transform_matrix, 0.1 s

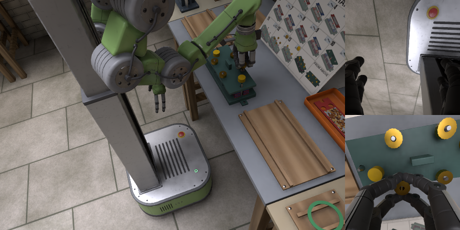R 396 -96 895, 0 0 -100, 15 99 0, 0, tips 19 -4 145, 18 6 145, -18 3 144, -18 -3 144. L 66 215 525, -24 12 -96, -2 -99 -12, 126, tips 18 74 147, 18 -74 147, -18 -74 147, -18 74 147. Base. Camera 21 -769 1601, 7 62 -78, 94 -30 -15
right matrix: -0.989 0.146 -0.001 0.396 0.146 0.989 -0.001 -0.096 0.001 -0.001 -1.000 0.895; gripper: 0.000; thumb: 0.019 -0.004 0.145; index: 0.018 0.006 0.145; middle: -0.018 0.003 0.144; ring: -0.018 -0.003 0.144
left matrix: 0.970 -0.016 -0.244 0.066 0.015 -0.992 0.124 0.215 -0.244 -0.124 -0.962 0.525; gripper: 0.126; thumb: 0.018 0.074 0.147; index: 0.018 -0.074 0.147; middle: -0.018 -0.074 0.147; ring: -0.018 0.074 0.147
base: 0.000 0.000 0.000

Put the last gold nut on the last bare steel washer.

right matrix: -0.987 0.163 -0.001 0.396 0.163 0.987 -0.001 -0.096 0.001 -0.001 -1.000 0.886; thumb: 0.018 0.010 0.138; index: 0.018 -0.014 0.135; middle: -0.018 -0.014 0.135; ring: -0.018 0.014 0.134
left matrix: 0.969 -0.016 -0.245 0.066 0.015 -0.992 0.123 0.215 -0.245 -0.123 -0.962 0.525
